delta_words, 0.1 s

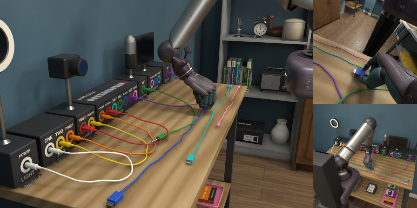R 177 372 1091, 12 96 26, 91 0 -42, 6, tips 15 31 124, 16 61 125, 7 44 71, -10 40 63, -21 39 56. Base. Camera 1196, 0 32 95, 100 0 0

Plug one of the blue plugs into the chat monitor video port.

R right 3 up 23 away 7 close 6t501511496i501489496m500500497r500500498l500500498 B500500500
